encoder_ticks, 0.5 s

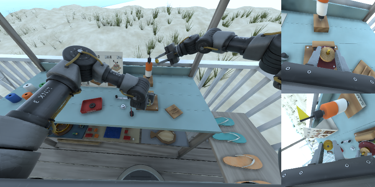R joints 110 29 -118 73 -17 33 -167, 724 -107 282, 31 75 -58, -35 -47 -81, 26. L joints 98 -1 -112 108 -66 -56 0, 579 -42 117, 80 -25 -55, -30 -95 0, 40. Torso joints 718. Base. Camera 130 1 575, 70 1 -72, 2 -100 0
3301,2373,709,2875,1855,2419,151,26,3158,2033,770,3274,1292,1407,2053,40,718,0,0,2048

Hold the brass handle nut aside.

3300,2373,709,2874,1855,2420,151,14,3141,2033,758,3260,1319,1393,2029,36,718,0,0,2048
